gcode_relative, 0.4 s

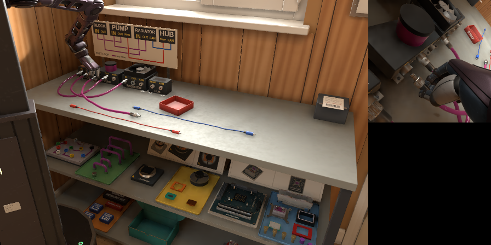R 404 -398 41, 15 14 -98, -66 -73 -21, 7, tips 17 31 104, 19 52 106, 5 49 105, -8 36 47, -18 35 42. Base. Camera -1105 -160 592, 79 -39 -48, -44 -90 2

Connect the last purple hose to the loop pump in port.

G91 G1 X6.6 Y-7.9 Z0.4 A-0.4 B0.3 C1.1 S0.0
